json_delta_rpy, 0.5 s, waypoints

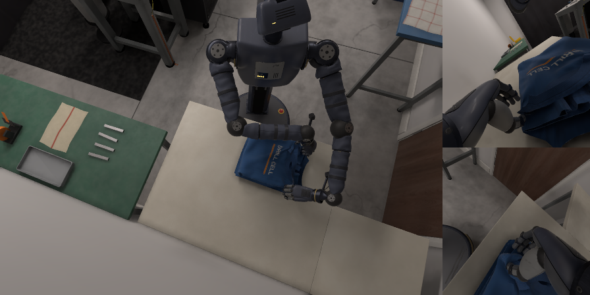R 378 203 882, -11 -36 -93, 27 89 -38, 33, tips 15 23 124, 21 70 125, 4 70 125, -12 71 121, -28 73 109. L 615 146 881, -9 -33 -94, 10 93 -34, 32, tips 15 -23 124, 21 -71 125, 4 -70 125, -13 -71 121, -28 -73 109. Base. Camera 758 -100 2196, -26 -9 -96, -6 100 -8

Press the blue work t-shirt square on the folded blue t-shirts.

{"right": {"position": {"x": 0.1, "y": 2.8, "z": 14.0}, "rotation": {"roll": 2.2, "pitch": -0.8, "yaw": 0.0}, "grip": 0.52, "thumb": {"thumb_x": -0.1, "thumb_y": -8.5, "thumb_z": 0.3}, "index": {"index_x": 0.0, "index_y": 8.5, "index_z": 1.0}, "middle": {"middle_x": 0.0, "middle_y": 8.5, "middle_z": 0.0}, "ring": {"ring_x": 0.0, "ring_y": 8.5, "ring_z": 0.0}, "little": {"little_x": 0.0, "little_y": 8.5, "little_z": 0.0}}, "left": {"position": {"x": -0.1, "y": 0.7, "z": 7.1}, "rotation": {"roll": 3.6, "pitch": -1.3, "yaw": -0.6}, "grip": 0.69, "thumb": {"thumb_x": -0.1, "thumb_y": 17.1, "thumb_z": 0.1}, "index": {"index_x": 0.0, "index_y": -16.9, "index_z": 0.1}, "middle": {"middle_x": 0.0, "middle_y": -16.8, "middle_z": 0.0}, "ring": {"ring_x": 0.0, "ring_y": -16.5, "ring_z": 0.3}, "little": {"little_x": -0.1, "little_y": -17.0, "little_z": 0.1}}}
